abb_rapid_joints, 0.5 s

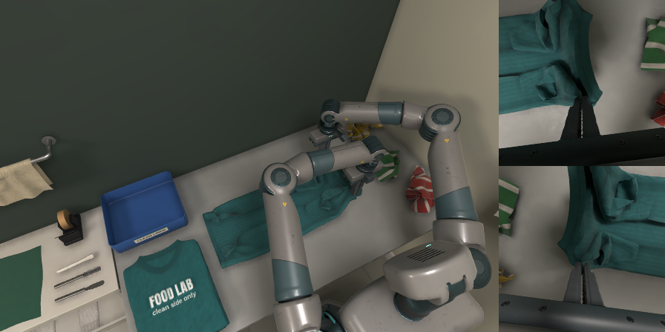R joints 114 31 -117 86 -70 80 -132, 675 -224 112, 0 -4 -100, 0 100 -4, 4. L joints 105 -13 -92 85 -76 84 -83, 466 -236 116, 0 -4 -100, 0 -100 4, 4. Torso joints 589. Base. Camera 48 370 1119, 56 -23 -79, -42 -91 -4
T_ROB_R: MoveAbsJ [114.1,31.4,-116.5,86.1,-70.1,80.4,-131.8], vmax, fine, tool0;
T_ROB_R: g_MoveTo 4.5;
T_ROB_L: MoveAbsJ [105.0,-12.5,-91.8,84.9,-75.7,84.0,-83.4], vmax, fine, tool0;
T_ROB_L: g_MoveTo 3.8;
Set_torso [589.5];
Set_base [0.0,0.0,0.0];

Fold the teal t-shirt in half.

T_ROB_R: MoveAbsJ [117.1,25.4,-114.5,83.0,-67.9,85.5,-129.0], vmax, fine, tool0;
T_ROB_R: g_MoveTo 0.0;
T_ROB_L: MoveAbsJ [107.9,-4.5,-87.5,92.7,-73.1,85.3,-82.5], vmax, fine, tool0;
T_ROB_L: g_MoveTo 0.0;
